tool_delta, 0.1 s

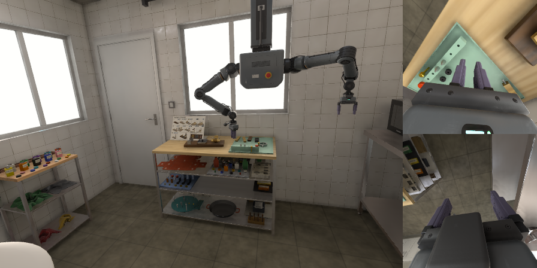R 1123 318 1601, 0 100 0, 95 0 -33, 94. L 269 529 1861, 0 100 0, -29 0 96, 22. Base. Camera 655, -2 25 97, 100 7 0

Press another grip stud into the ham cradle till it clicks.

R500500500 L480455505500500506500 B500500500
